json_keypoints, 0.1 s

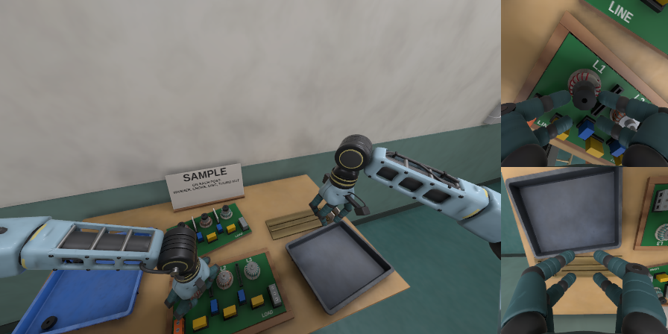R 415 -305 176, 0 0 -100, -10 100 0, 24, tips 19 -20 131, 19 20 131, -19 20 131, -19 -21 131. L 340 94 36, 0 0 -100, 69 -72 0, 30, tips 19 23 109, 19 -23 109, -19 -23 109, -19 23 109. Base. Camera 139 -17 590, 80 -15 -58, -19 -98 0
{"right": {"points": [414.6, -305.1, 296.1, 417.0, -326.8, 176.0, 412.7, -282.6, 176.2], "thumb": [18.8, -20.4, 131.1], "index": [18.6, 20.2, 131.0], "middle": [-18.6, 20.5, 131.0], "ring": [-18.6, -20.7, 131.4]}, "left": {"points": [340.1, 93.6, 155.8, 357.6, 75.8, 35.8, 323.1, 112.0, 35.8], "thumb": [18.6, 23.1, 108.6], "index": [18.6, -23.1, 108.9], "middle": [-18.6, -22.9, 108.7], "ring": [-18.6, 22.7, 108.9]}, "base": [0.0, 0.0, 0.000]}

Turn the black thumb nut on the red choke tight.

{"right": {"points": [414.7, -305.0, 296.1, 416.9, -326.6, 176.0, 412.7, -282.5, 176.2], "thumb": [18.8, -20.3, 131.2], "index": [18.6, 20.5, 131.1], "middle": [-18.6, 19.9, 131.4], "ring": [-18.6, -20.5, 131.4]}, "left": {"points": [350.1, 88.0, 156.0, 374.3, 83.5, 36.0, 325.5, 93.3, 36.1], "thumb": [18.6, 23.5, 108.5], "index": [18.6, -23.8, 108.8], "middle": [-18.6, -23.1, 108.9], "ring": [-18.6, 22.5, 108.5]}, "base": [0.0, 0.1, 0.000]}
